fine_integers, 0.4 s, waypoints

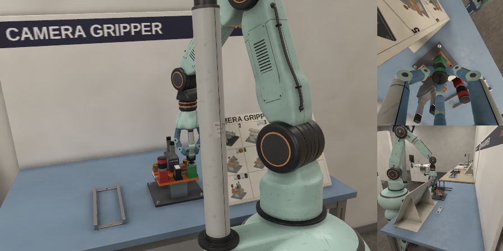R 334 144 167, -2 -1 -100, -34 94 0, 25, tips 0 -21 146, 18 10 146, -17 9 146. Base. Camera -625 420 574, 92 -26 -30, -29 -96 -4
33449,14392,16690,5383,-30750,129,2482,0,-2101,14572,1762,1019,14580,-1748,944,14599,0,0,0

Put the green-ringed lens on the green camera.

33382,14439,16015,5404,-30868,120,996,0,-653,13878,-99,-72,13504,83,-213,13502,-2,-3,1
